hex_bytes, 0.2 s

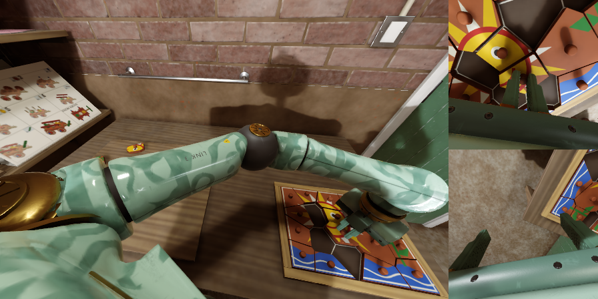R 469 288 -66, 0 100 1, -48 -1 88, 110. L 337 444 159, 0 100 -1, 42 0 -91, 12. Base. Head 37 42. Camera 1287, 0 67 74, 100 0 0

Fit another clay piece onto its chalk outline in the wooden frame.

80080080080080080000081480282D800800800FF5800800800800800
